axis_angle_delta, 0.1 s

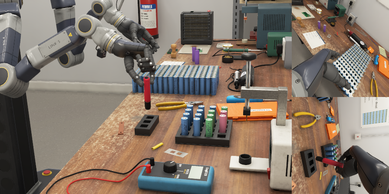R 590 -357 147, 42 -54 -73, 86 50 12, 6, tips 16 31 124, 16 60 126, 7 44 68, -10 41 61, -21 40 55. L 473 100 154, 55 -59 -59, -50 -80 33, 96, tips 15 12 123, 21 -106 124, 4 -106 125, -13 -107 122, -28 -104 102. Camera 890 -1488 495, -25 91 -32, 97 25 -4

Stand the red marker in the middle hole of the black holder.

right position: -0.4 0.2 -0.5; rotation: -0.89 -0.22 0.41 11.0; gripper: 0.0; thumb: 0.0 0.6 -0.1; index: 0.0 -0.5 -0.2; middle: 0.0 0.0 0.0; ring: 0.0 0.0 0.0; little: 0.0 0.0 0.0
left position: 0.0 0.0 0.0; rotation: -0.50 -0.86 0.10 0.1
